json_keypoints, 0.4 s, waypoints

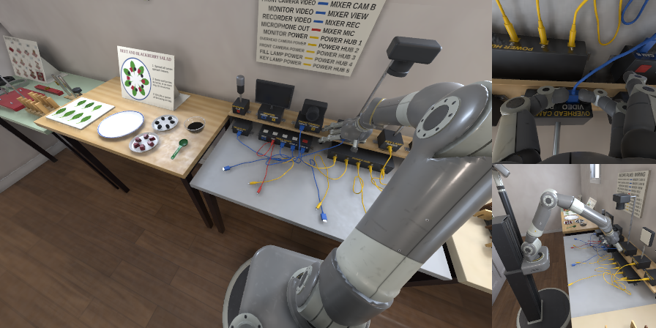R 728 -106 118, 47 4 -88, 3 100 6, 13, tips 0 -20 157, 30 96 176, 0 16 159, -30 94 176. Base. Head 16 52. Camera 11 178 701, 59 17 -79, 28 -96 0
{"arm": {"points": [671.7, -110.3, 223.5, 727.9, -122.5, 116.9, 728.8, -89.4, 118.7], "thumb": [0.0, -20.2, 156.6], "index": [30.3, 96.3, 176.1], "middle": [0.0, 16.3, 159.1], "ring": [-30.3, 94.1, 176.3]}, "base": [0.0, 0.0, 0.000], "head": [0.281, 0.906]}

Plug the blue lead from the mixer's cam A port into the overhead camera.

{"arm": {"points": [672.6, -110.9, 224.2, 729.5, -116.6, 118.2, 730.0, -96.6, 119.3], "thumb": [0.0, -21.3, 156.7], "index": [30.3, 97.0, 176.1], "middle": [0.0, 16.2, 160.2], "ring": [-30.3, 94.0, 176.4]}, "head": [0.282, 0.906]}
